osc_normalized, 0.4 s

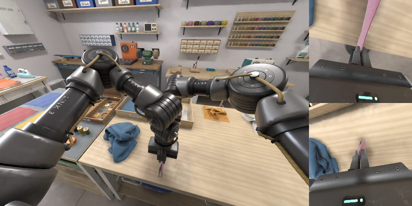R 574 39 983, -1 6 -100, 0 -100 -6, 5. L 375 41 983, -1 0 -100, 0 -100 0, 5. Base. Camera 145 20 1451, 80 19 -57, 23 -97 0

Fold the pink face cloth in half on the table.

[-0.006, -0.001, 0.001, 0.003, -0.010, -0.012, 0.93, -0.005, 0.000, 0.000, 0.000, 0.000, 0.000, 0.92, -0.291, 0.000, 0.000]
